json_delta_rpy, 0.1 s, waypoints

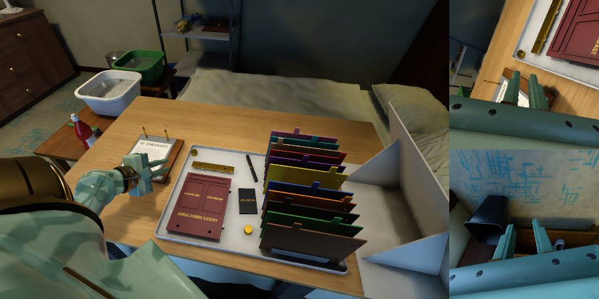R 23 -442 456, 10 -41 -91, 79 59 -18, 30. L 336 459 860, 87 7 -48, -41 -43 -80, 15. Base. Head 39 46. Camera 134 51 1360, 54 44 -72, 63 -78 0

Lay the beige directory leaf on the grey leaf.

{"right": {"position": {"x": 0.5, "y": 0.0, "z": 0.2}, "rotation": {"roll": -0.1, "pitch": -0.4, "yaw": -0.2}}, "left": {"position": {"x": 90.7, "y": -83.8, "z": 7.3}, "rotation": {"roll": -31.6, "pitch": -1.5, "yaw": -18.6}}, "head": {"pan": -0.9, "tilt": 0.2}}
